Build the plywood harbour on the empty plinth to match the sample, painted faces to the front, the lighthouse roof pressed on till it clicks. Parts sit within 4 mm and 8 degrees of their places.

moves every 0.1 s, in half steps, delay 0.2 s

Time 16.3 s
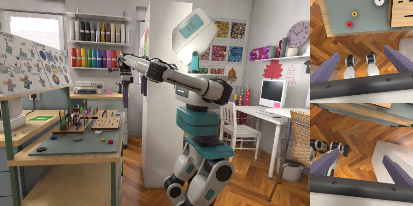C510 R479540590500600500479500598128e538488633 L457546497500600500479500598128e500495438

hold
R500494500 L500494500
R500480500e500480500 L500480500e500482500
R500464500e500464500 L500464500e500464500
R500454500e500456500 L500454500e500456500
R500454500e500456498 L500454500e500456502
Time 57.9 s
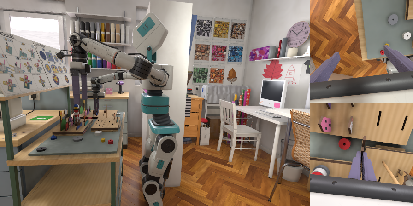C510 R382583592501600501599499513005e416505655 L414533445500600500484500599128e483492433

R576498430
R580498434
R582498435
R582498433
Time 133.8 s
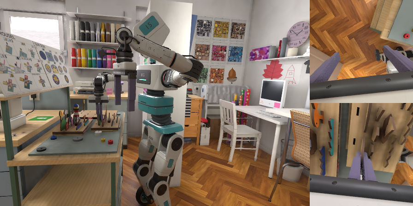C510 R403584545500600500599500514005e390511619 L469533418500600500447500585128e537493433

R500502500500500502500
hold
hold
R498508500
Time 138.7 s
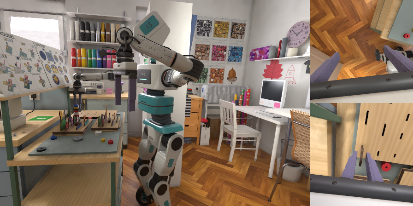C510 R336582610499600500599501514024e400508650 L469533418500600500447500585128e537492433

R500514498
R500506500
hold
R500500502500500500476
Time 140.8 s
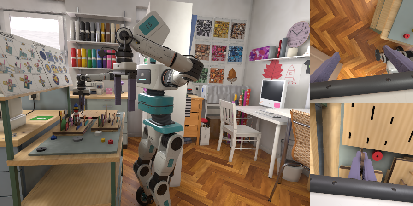C510 R354579598498600501599501514005e403507655 L469533418500600500447500585128e537492433

R585496443
R585496443
R585496443
R582498445
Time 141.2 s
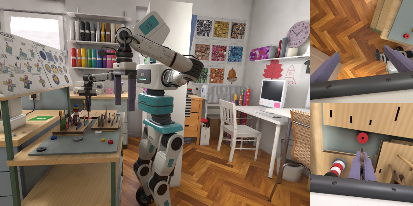C510 R372578586499600500599501514005e402507654 L469533418500600500447500585128e537492433

R576502450
R556510463
R531518478
R513514492
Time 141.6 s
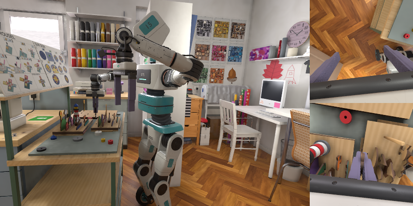C510 R389578574499600500599501514005e399508648 L469533418500600500447500585128e537492433

R504504499
R500500500
hold
hold
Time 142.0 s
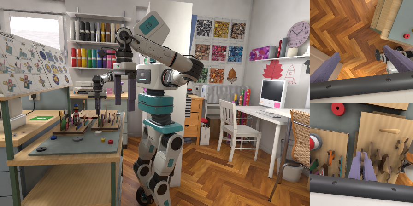C510 R392580572500600500599500514005e399509647 L469533418500600500447500585128e537492433

hold
R500504500
R500510500
R500512500
R500512500
hold
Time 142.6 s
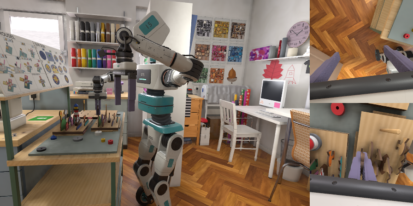C510 R392581572500600500599500514005e399510647 L469533418500600500447500585128e537492433

hold
hold
R500510500e500496502
R500518500
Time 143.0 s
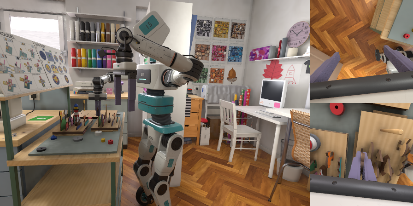C510 R392583572500600500599500514005e399510647 L469533418500600500447500585128e537492433

R500514500
R500508500500500500510
R500504500
hold
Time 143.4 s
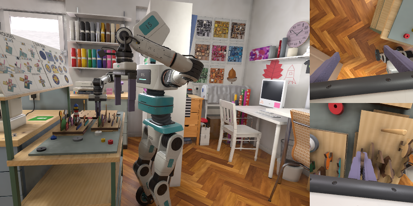C510 R392585572500600500599500514005e398510647 L469533418500600500447500585128e537492433

hold
R500496500
R500472500
R500442500
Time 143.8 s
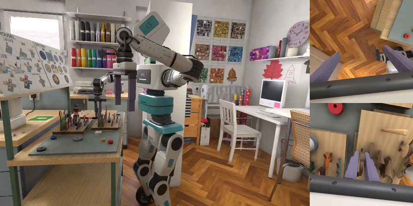C510 R392586572500600500599500514015e398510647 L468533418500600500447500585128e537492433

R500418500
R500406500
R499400504
R498404512500500500508
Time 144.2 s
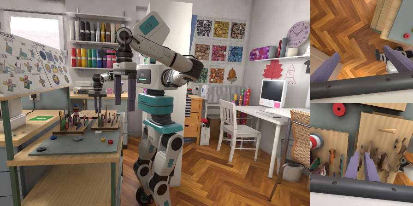C510 R392572572499600500599501514015e398505647 L469533418500600500447500585128e537492433

R494428546
R487456579
R479480596
R470494597
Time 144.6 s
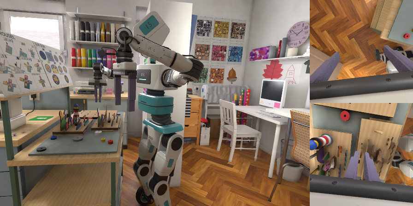C510 R391553579499600500599501514015e403501655 L469533418500600500447500585128e537492433

R453502588
R438504582
R430504579
R431504577
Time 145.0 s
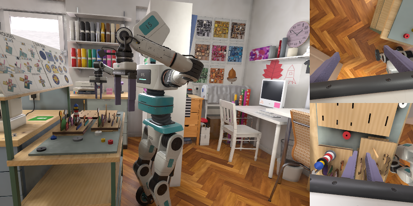C510 R383552599499600499599501514023e414502668 L469533418500600500447500585128e537492433

R431504577
R430504579
R430504579
R431504577
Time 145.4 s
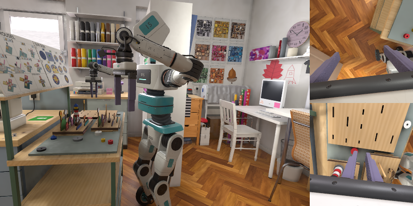C510 R368553617500600499599500514023e417503671 L469533418500600500447500585128e537492433

R429502577
R429502577
R429504577e480492481 Le500502500
R429504577
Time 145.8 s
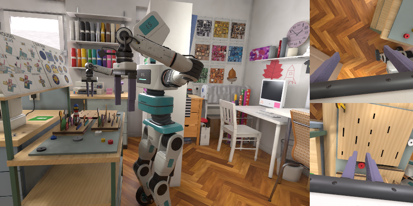C510 R353553634500600499599500514023e416503670 L469533418500600500447500585128e537492433

R429502577
R429506575
R436520566
R448534553
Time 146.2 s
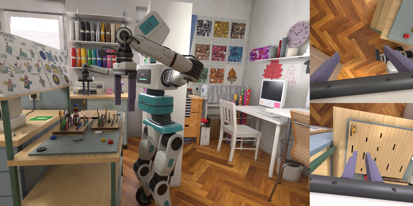C510 R338554652501600499599500514023e409501662 L469533418500600500447500585128e537493433

R470542530
R486540510
R496524499
hold
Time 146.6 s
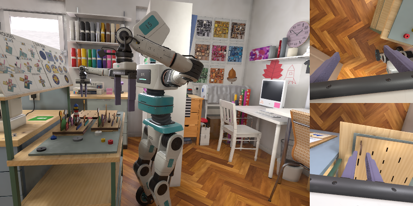C510 R329562661500600499599500514023e403503656 L468533418500600500447500585128e537493433

R498500498
R498500500500500500500
hold
hold
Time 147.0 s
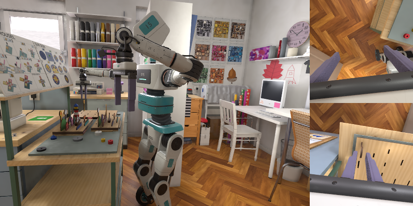C510 R329564661499600500599501514023e404503656 L469533418500600500447500585128e537493433

R500516500
R500536500
R500552500
R498560500
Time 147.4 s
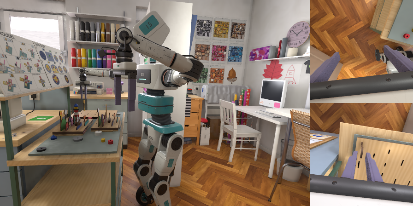C510 R329566661500600500599500514023e404504656 L469533418500600500447500585128e537493433

R498562500
R500560500
R500550500
R500538500
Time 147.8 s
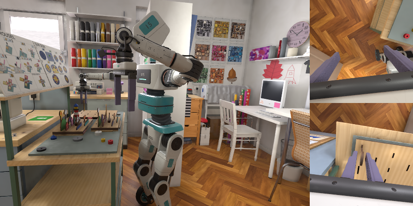C510 R329579661500600500599500514023e404509656 L468533418500600500447500585128e537493433

R500520500
hold
hold
R500500500500500500476
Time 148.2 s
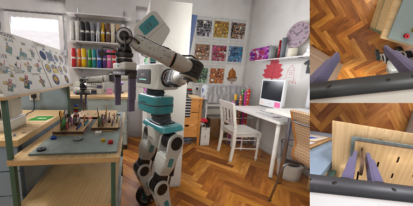C510 R329586661500600500599500514023e403511655 L469533418500600500447500585128e537493433

hold
hold
hold
hold
hold
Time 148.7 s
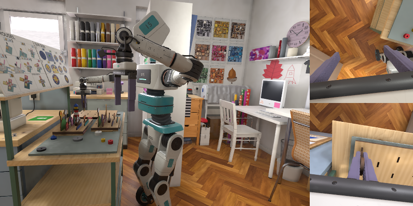C510 R329586661500600500599500514005e403511655 L469533418500600500447500585128e537493433

R500496500
R500478500
R500462500
R500460502
R503470494
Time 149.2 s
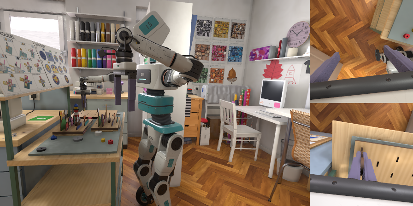C510 R329583661500600500599500514005e404509656 L468533418500600500447500585128e537493433

R519478466
R537480437
R551480420
R557480413
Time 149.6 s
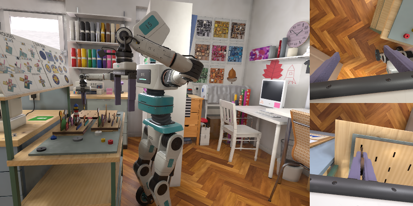C510 R331577656499600500599501514005e408507662 L468533418500600500447500585128e537493433

R557480409
R557478407
R557478407
R555478407
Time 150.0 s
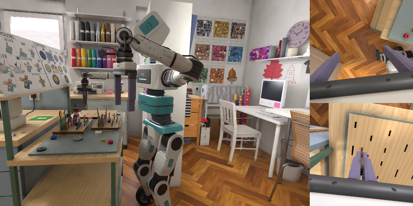C510 R343572637499600501599501514005e413506667 L469533418500600500447500585128e537493433

R555480407e491492491 Le500502500
R555480407
R555478407
R555478409
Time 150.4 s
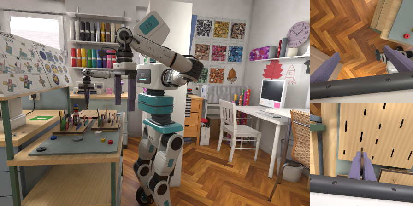C510 R355567617499600500599501514005e412505666 L469533418500600500447500585128e537493433

R555478409
R555478409
R555480409e466492455 Le500502500
R555480409e467490449
